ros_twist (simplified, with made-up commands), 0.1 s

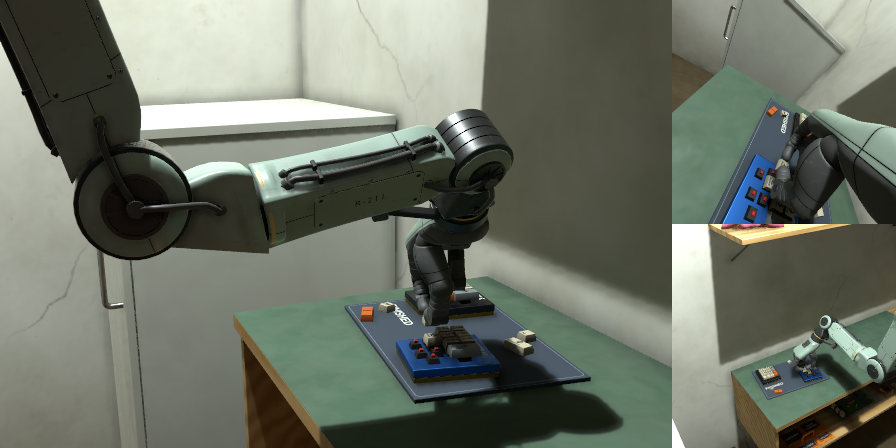R 558 53 54, 2 0 -100, 37 93 0, 3, tips 22 39 129, 25 70 131, 8 53 78, -13 50 69. Camera 62 -713 394, 42 88 -23, 90 -44 -2

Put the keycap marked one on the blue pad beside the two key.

twist: {linear: {x: -0.011, y: -0.006, z: -0.002}, angular: {x: -0.01, y: 0.00, z: 0.12}}
gripper: {position: 0.000}
thumb: {thumb_x: 0.000, thumb_y: 0.000, thumb_z: 0.000}
index: {index_x: 0.000, index_y: 0.000, index_z: 0.000}
middle: {middle_x: 0.000, middle_y: 0.000, middle_z: 0.000}
ring: {ring_x: 0.000, ring_y: 0.000, ring_z: 0.000}
